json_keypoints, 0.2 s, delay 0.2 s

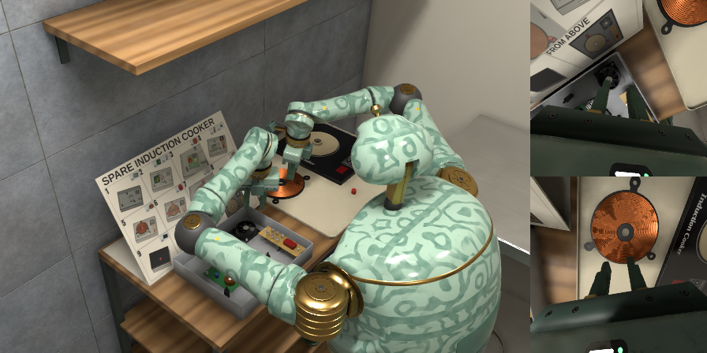R 554 -188 85, 14 -6 -99, 45 -89 11, 28. L 516 6 98, 11 -2 -99, -66 -75 -6, 29. Base. Camera -297 812 1079, 55 -57 -61, -71 -70 1
{"right": {"points": [537.1, -181.1, 203.8, 543.2, -166.3, 82.5, 565.0, -209.2, 88.0]}, "left": {"points": [503.0, 8.2, 217.1, 499.9, -12.6, 96.5, 532.6, 24.2, 99.4]}, "base": [0.0, 0.0, 0.000]}

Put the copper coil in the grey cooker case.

{"right": {"points": [553.8, -247.9, 185.8, 544.9, -228.6, 65.2, 578.0, -263.9, 66.9]}, "left": {"points": [536.5, -76.3, 192.7, 524.1, -96.5, 72.5, 562.9, -66.0, 73.5]}, "base": [0.1, -0.1, 0.000]}
